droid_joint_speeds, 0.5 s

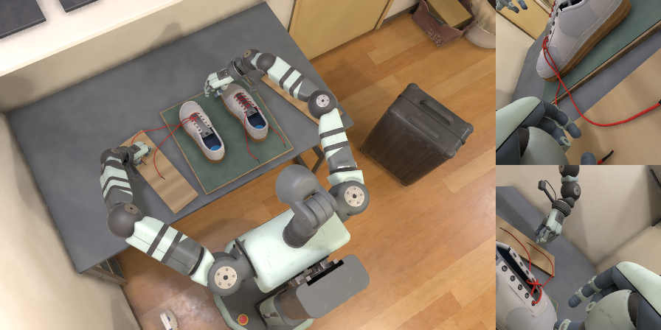R joints 100 23 73 50 33 -50 -107, 642 -69 927, 4 31 -95, 24 92 31, 9, tips 13 24 105, 13 54 105, 5 37 63, -8 34 56. L joints 112 35 29 72 4 -40 -91, 591 244 806, 0 1 -100, -40 92 1, 12, tips 15 -22 91, 14 -55 92, 5 -37 63, -8 -34 56. Torso joints 639. Base. Camera -30 280 2260, 27 -23 -94, -51 -86 6

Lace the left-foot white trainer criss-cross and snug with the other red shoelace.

[0.00, 0.00, 0.00, 0.01, 0.00, 0.00, 0.00, 0.88, 0.000, 0.000, 0.000, 0.000, 0.000, 0.000, 0.000, 0.000, 0.000, 0.000, 0.000, 0.000, -0.28, -0.09, 0.01, -0.29, -0.16, -0.15, -0.12, 0.91, 0.000, -0.003, -0.001, 0.000, 0.003, -0.001, 0.000, -0.001, -0.001, 0.000, 0.000, -0.003, 0.000, 0.000, 0.000, 0.000]
